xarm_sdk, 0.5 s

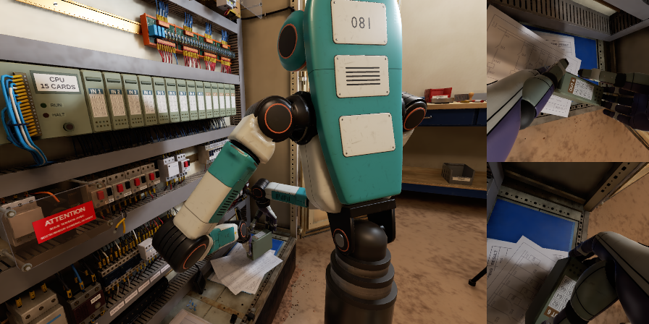R 527 75 391, -9 43 -90, 35 -83 -43, 93, tips 15 -10 122, 21 103 119, 4 106 123, -12 106 119, -28 102 98. L 433 103 418, 22 -94 -26, -57 -34 75, 26, tips 56 -104 74, 27 -141 91, 4 -149 97, -17 -142 92, -39 -120 81. Camera -392 410 971, 93 -27 -24, -29 -95 -5
right.set_servo_cartesian([526.8, 74.5, 391.4, -154.4, -4.3, 20.6])
right.set_gripper_position(850)
right.move_thumb(15.0, -9.9, 122.0)
right.move_index(21.0, 103.1, 119.2)
right.move_middle(4.3, 105.9, 122.9)
right.move_ring(-12.4, 106.3, 119.3)
right.move_little(-28.3, 101.7, 98.3)
left.set_servo_cartesian([433.1, 103.1, 417.9, 109.3, -37.4, 1.2])
left.set_gripper_position(239)
left.move_thumb(55.8, -104.0, 74.1)
left.move_index(26.7, -141.0, 91.3)
left.move_middle(4.5, -149.4, 97.4)
left.move_ring(-17.4, -141.9, 92.4)
left.move_little(-39.5, -120.4, 81.2)

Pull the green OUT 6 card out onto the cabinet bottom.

right.set_servo_cartesian([518.6, 84.5, 360.0, -153.1, -3.9, 21.0])
right.set_gripper_position(770)
right.move_thumb(14.8, -9.7, 122.0)
right.move_index(21.1, 94.0, 122.2)
right.move_middle(4.1, 80.9, 123.8)
right.move_ring(-12.5, 101.8, 120.4)
right.move_little(-28.4, 101.5, 98.4)
left.set_servo_cartesian([436.0, 96.0, 396.1, 108.1, -38.3, 2.0])
left.set_gripper_position(99)
left.move_thumb(55.8, -104.2, 74.0)
left.move_index(32.8, -116.0, 111.2)
left.move_middle(5.3, -148.1, 98.9)
left.move_ring(-17.4, -142.0, 92.6)
left.move_little(-39.2, -120.9, 80.7)
